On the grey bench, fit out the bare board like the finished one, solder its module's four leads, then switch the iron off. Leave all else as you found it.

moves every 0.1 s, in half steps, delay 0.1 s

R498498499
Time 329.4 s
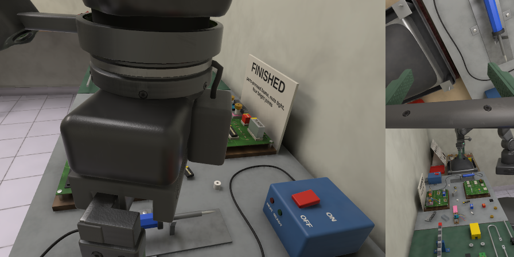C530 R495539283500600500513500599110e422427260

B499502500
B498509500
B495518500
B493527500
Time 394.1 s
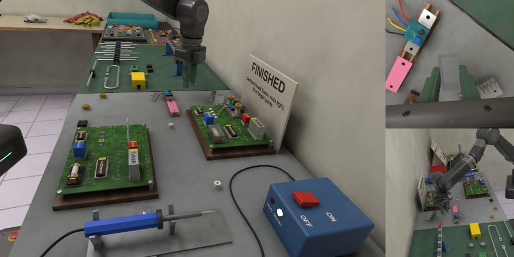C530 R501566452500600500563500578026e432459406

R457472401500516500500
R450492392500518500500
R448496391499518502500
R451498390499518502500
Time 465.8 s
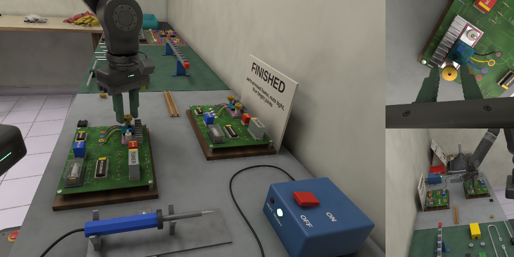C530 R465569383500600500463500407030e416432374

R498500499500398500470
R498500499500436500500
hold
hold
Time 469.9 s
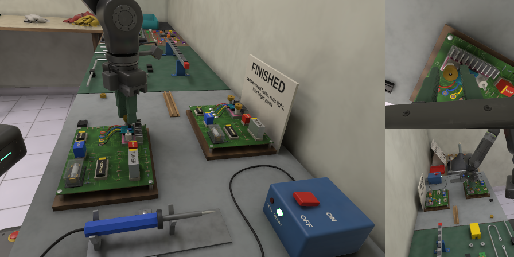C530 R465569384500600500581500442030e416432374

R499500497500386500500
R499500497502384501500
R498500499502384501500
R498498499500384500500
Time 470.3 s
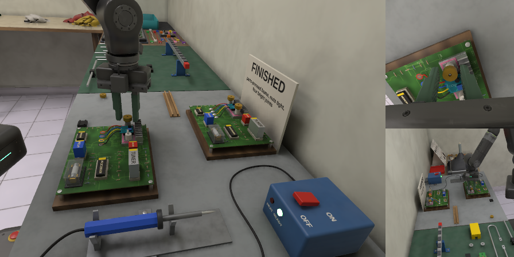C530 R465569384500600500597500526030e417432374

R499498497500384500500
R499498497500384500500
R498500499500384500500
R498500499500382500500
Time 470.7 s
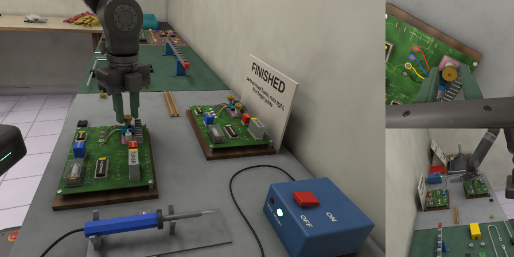C530 R465569383500600500551500586030e416432374

R498500499500382500500
R498498499500384500500
R498498499500384500500
R499498497500384500500
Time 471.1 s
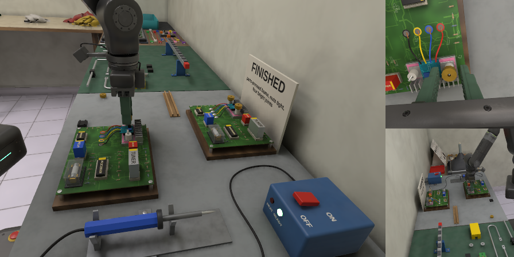C530 R464569384500600500454500589030e416432374

R499500497500384500500
R498500499500384500500
R498498499500384500500
R500498500500384500500
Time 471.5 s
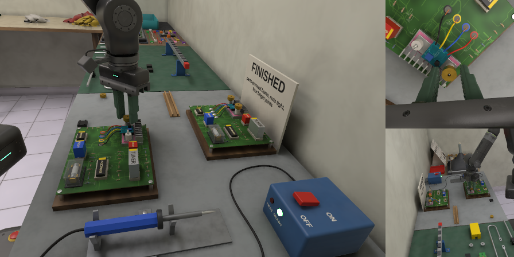C530 R464569384500600500402500520030e416432374

R501500498500384500500
R499500497500384500500
R498498499500384500500
R498498499500384500500
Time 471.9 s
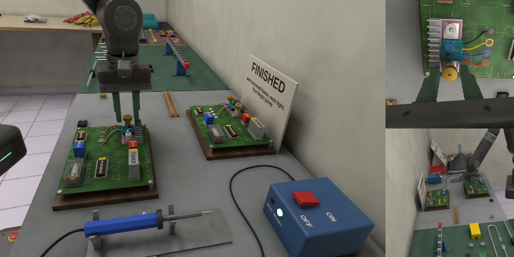C530 R465569383500600500423500437030e416432374

R498498499500384500500
R498500499500384500500
R498500499502384501500
R499500497502392501470
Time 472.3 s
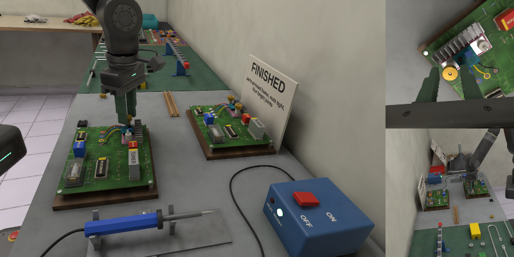C530 R464569384500600500501500400030e416432374

R499498497500432500500
hold
hold
hold
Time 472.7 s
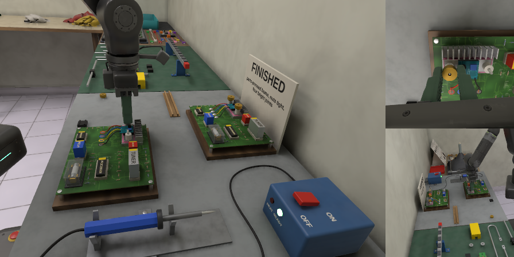C530 R465569383500600500530500405021e416432374

hold
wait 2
R498498499501546498500
R498498499501594498500
R498500499500610500500
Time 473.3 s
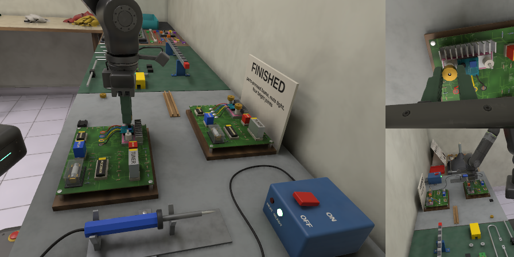C530 R465569383500600500485500401021e416432374

R498500499500610500500
R498500499500610500500
R498498499500612500500
R498498499500612500500
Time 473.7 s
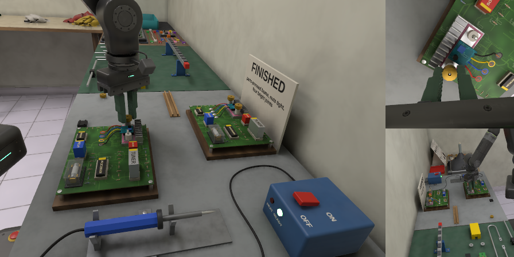C530 R465569383500600500416500446021e416432374

R498498499500612500500
R498498499500610500500
R498498499500610500500
R498498499500612500500
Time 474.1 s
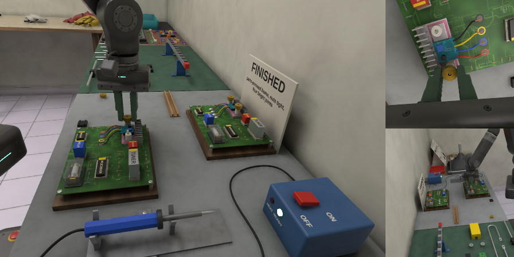C530 R465569383500600500402500517021e416432374

R498498499500612500500
R498498499500610500500
R498498499500610500500
R496498499500612500500
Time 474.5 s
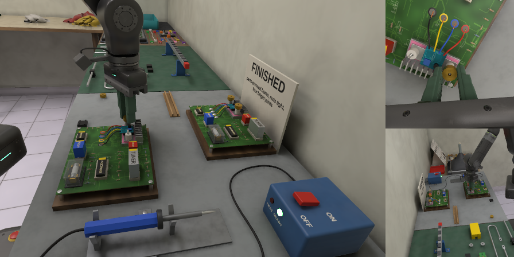C530 R465569383500600500448500585021e417432374

R496498499500612500500
R498498499500610500500
R500500500500612500500
R498500499500614500500
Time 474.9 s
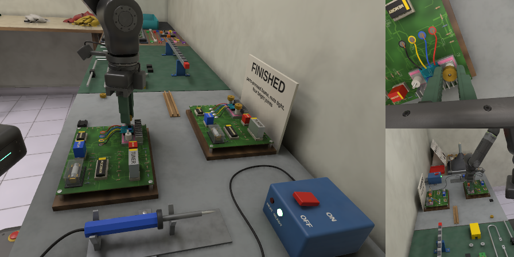C530 R465569383500600500529500596019e417432374

R498500499501614498500
R498500499501614498500
R498498499500616500500
R498498499500616500500
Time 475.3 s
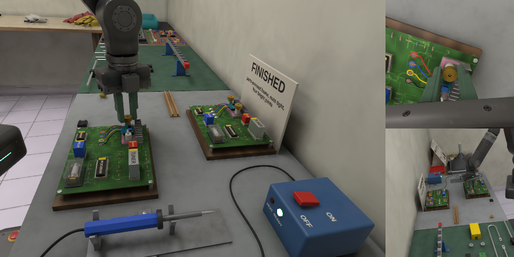C530 R465569384500600500595500531021e416432374

R499500497500614500500
R499500497500612500500
R499500497500606500500
R498498499500568500500
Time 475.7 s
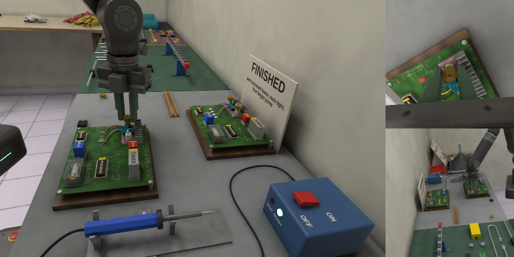C530 R465570383500600500592500461021e417432374

hold
hold
hold
R496498499500526500500
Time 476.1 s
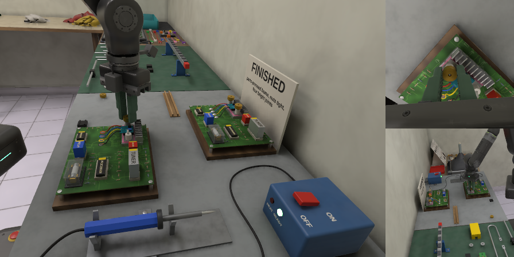C530 R465570383500600500586500448020e417432374

R496498499500550500500
R498498499500536500500
R498498499500516500500
hold
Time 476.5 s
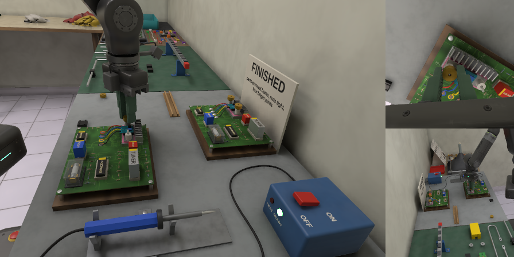C530 R465570383500600500574500433020e417432374

hold
R498498499502504501510
hold
hold
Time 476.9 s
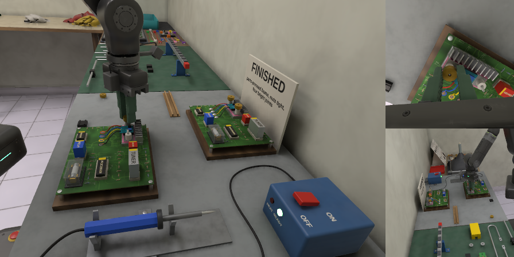C530 R465569383500600500573500432026e417432374

hold
R498494499501500498512
R494468504501494498500
R488444515500482500500
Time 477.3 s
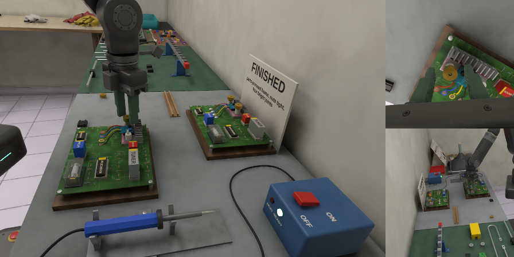C530 R464565384500600500575500434042e414431373

R478454534500456500500
R468480554500434500500
R462498563500424500500
R460506564500420500500
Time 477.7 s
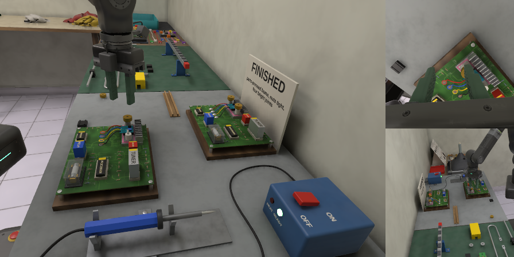C530 R457561397500600500598500479042e406428374

R460510564500418500500
R459510566500420500500
R460508564502420501500
R462508564502420501500
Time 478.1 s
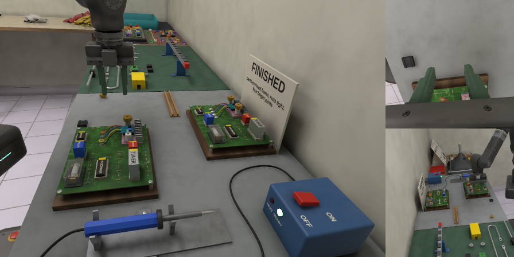C530 R449563410500600500594500534042e402429382

R462510564500420500500
R462510564500420500500
R462510564502420501500
R460510564501420503500
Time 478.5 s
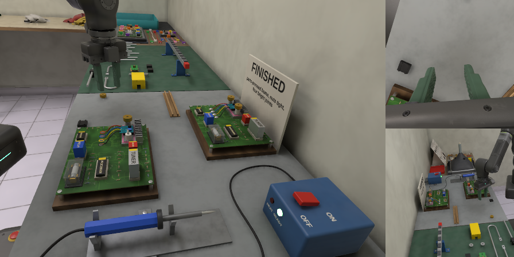C530 R441566424501600500557500582042e399432390

R460508564500420500500
R460508562500420500500
R462510563502420501500
R466512560502426501500
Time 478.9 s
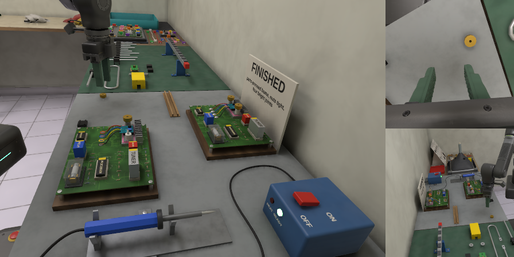C530 R432568439500600500499500600042e395435398

R472520545500444500500
R481526527500464500500
R493518512502482501500
hold
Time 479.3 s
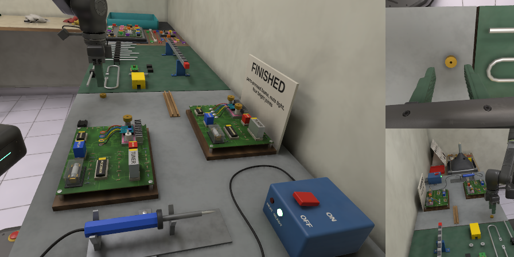C530 R428572446500600500468500595042e394438404

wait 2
R499500497
hold
R501514498
R503540499
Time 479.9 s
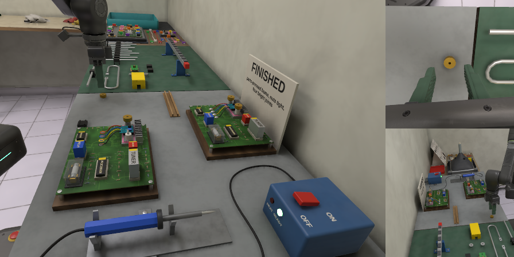C530 R428573446500600501468500595042e395439405

R503550499
R501542498
R501526498500500500500
R501510498
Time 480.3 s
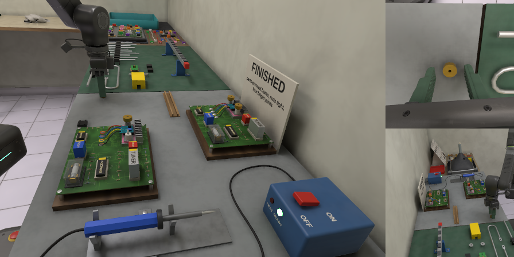C530 R429582446500600500468500595042e397444412

hold
hold
R500498500500500500460
R500500500500500500460
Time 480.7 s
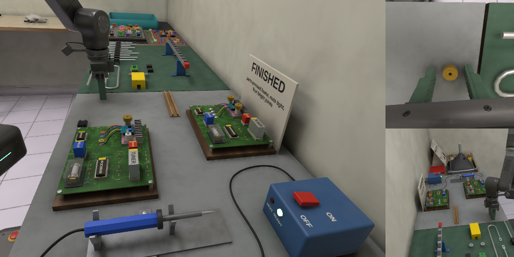C530 R429583446500600500468500595042e398444412

R499500497500500500460
hold
R501498498500500500462
R500498500
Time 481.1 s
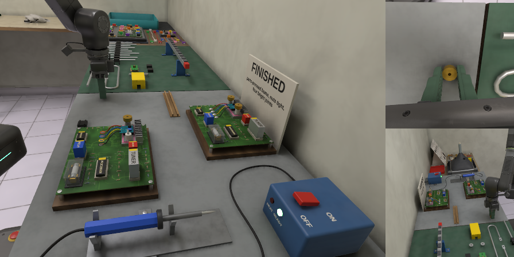C530 R429583446500600500468500595020e398444412

hold
hold
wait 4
R500464496
R504430491500494500500
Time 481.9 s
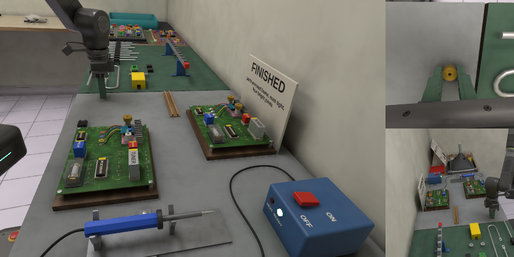C530 R429582446500600500468500595020e397442410

R514422469500470500500
R527436448500444500500
R535460434500428500500
R538482425498420499500
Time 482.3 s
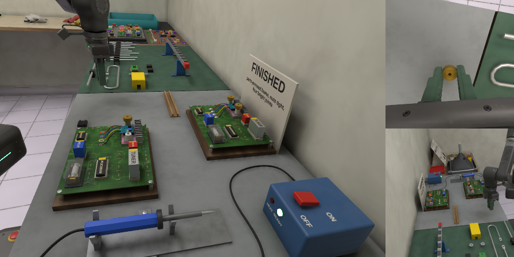C530 R434567436500600501436499577020e396434396

R539492423498416499500
R539492423500416500500
R537492422500416500500
R539490423498416499500
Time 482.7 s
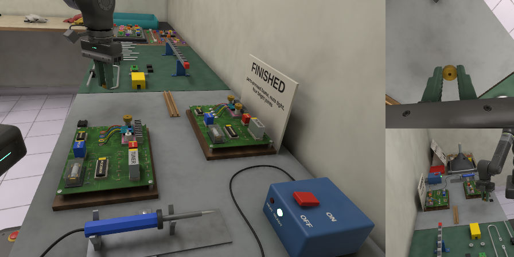C530 R441565421500600501405499531020e400431387

R539490423498416499500
R538492425500416500500
R537492424501418498500
R539492423501416498500
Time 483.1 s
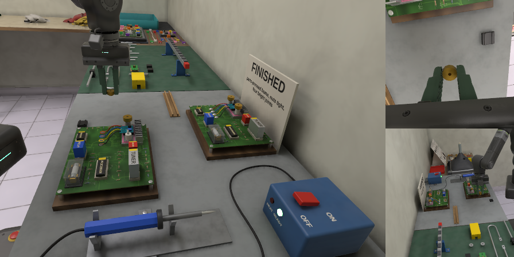C530 R451563403500600500408500461020e404429379

R539490423498416499500
R537490422498416499500
R537492424500416500500
R537492424500416500500
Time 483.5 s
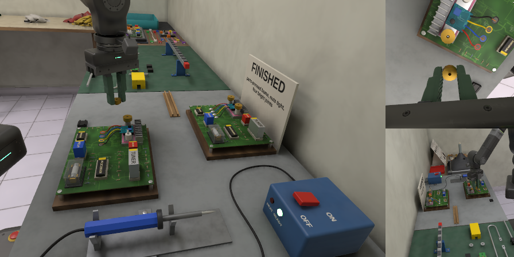C530 R458562388499600500443500418020e407428371

R538492425499418497500
R537494429499422497500
R526506446500440500500
R516516465500460500500
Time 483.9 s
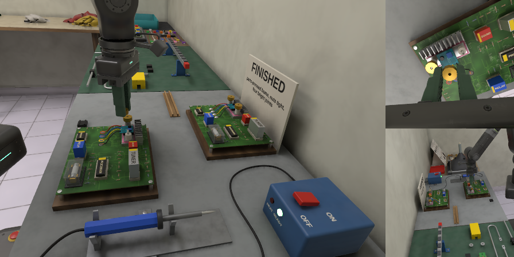C530 R467561372500600500499500400020e412428365

R507512483498480499500
R500504494
R498500499
hold
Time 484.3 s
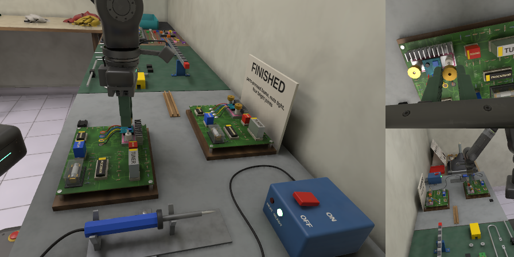C530 R468563369500600499512499401020e414429365

R497500501
R497512501
R499524502
R500526500
R498520499503508499500
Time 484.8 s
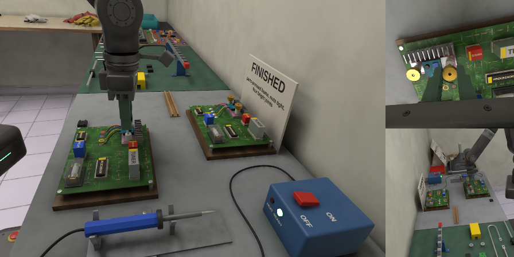C530 R468567369500600499512499401020e418431366

R498512499503548499500
R500502500500592500500
R500500500500612500500
R500500500500616500500
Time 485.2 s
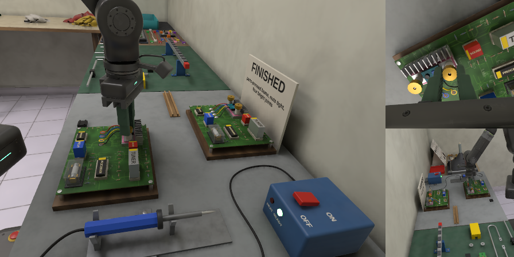C530 R468569369500600500465500406020e419432366

R500500500500616500500
R500498500500616500500
R500498500500616500500
R500500500500614500500
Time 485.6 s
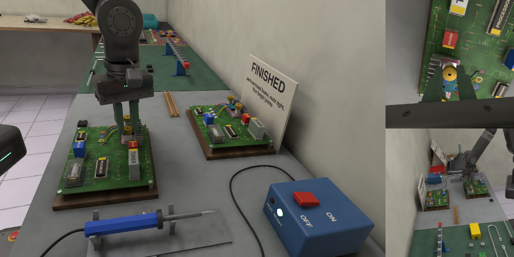C530 R468569369500600500402500479019e419432367

R500500500500614500500
R498498499500616500500
R498498499500616500500
R498498499500616500500
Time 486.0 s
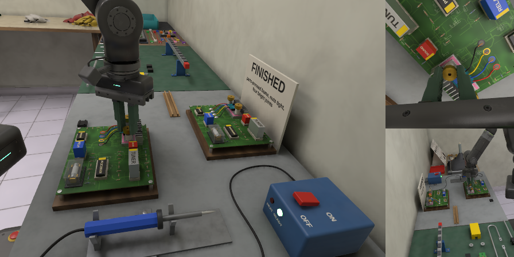C530 R468569369500600500415500553019e419432367

R498498499500616500500
R498498499500616500500
R497498501500616500500
R497498501500616500500
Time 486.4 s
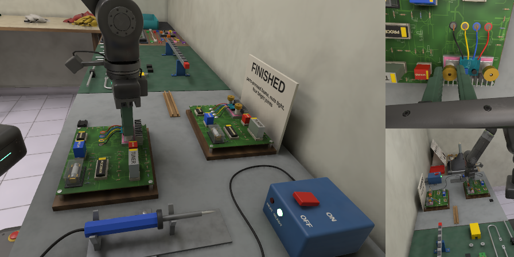C530 R468569369500600500487500599019e419432367

R497498501500616500500
R497498501500616500500
R497498501500616500500
R499498502500614500500
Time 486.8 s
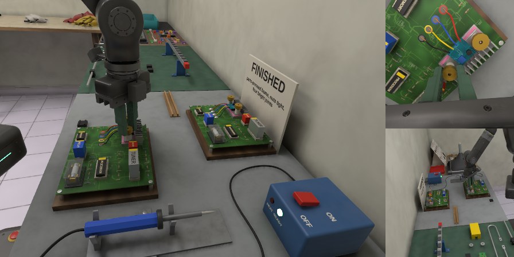C530 R468569369500600500569500572019e419432367

R499498502501614498500
R499498502501616498500
R499498502500616500500
R499498502501616498500
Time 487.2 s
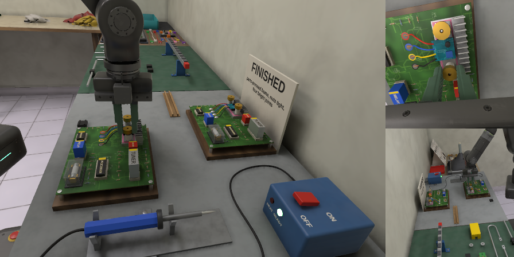C530 R468569369500600500600500493019e419432367

R499498502501616498500
R499498502501608498500
R499498502501566498500
R499498502501522498500
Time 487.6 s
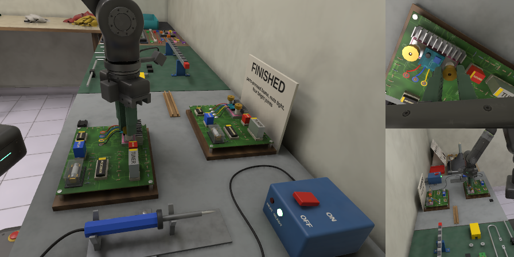C530 R468569369500600500562500421019e419432367

hold
hold
R499498502500500500511
hold
hold
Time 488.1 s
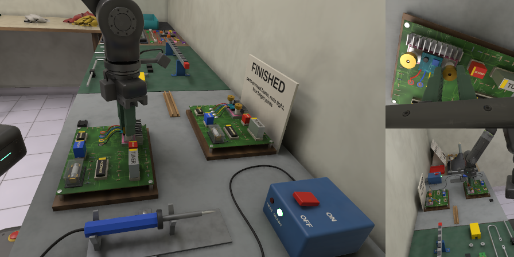C530 R468569369499600499560500420019e419432367

hold
hold
hold
R499500497501474498500
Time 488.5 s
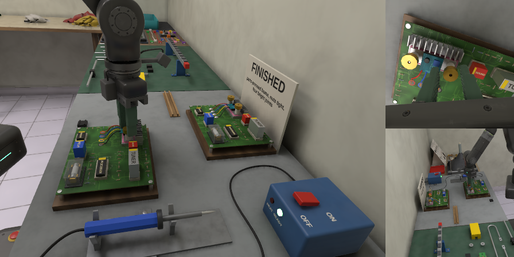C530 R468569369500600500560500420030e419432367

R499500497501430498500
R498498499500400500500
R498498499500390500500
R498500499500390500500
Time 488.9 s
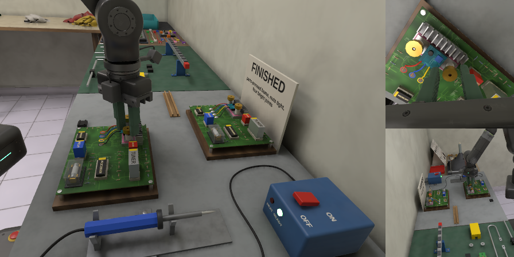C530 R468569369500600500593500464030e419432367

R498500499500390500500
R498498499500390500500
R498498499500390500500
R498500499500390500500
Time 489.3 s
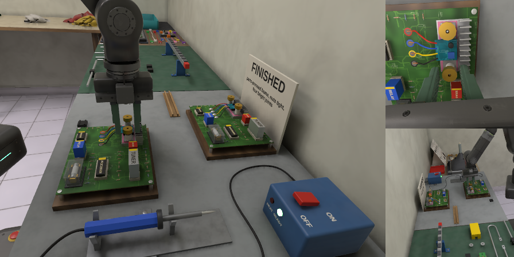C530 R468569369500600500583500555030e419432367

R498500499500390500500
R499498497500390500500
R499498497500390500500
R500498500500390500500
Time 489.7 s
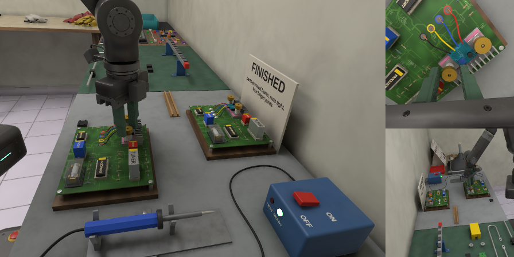C530 R468569369500600500524500597030e419432366

R500500500500390500500
R498500499500388500500
R498498499498390499500
R498498499498390499500
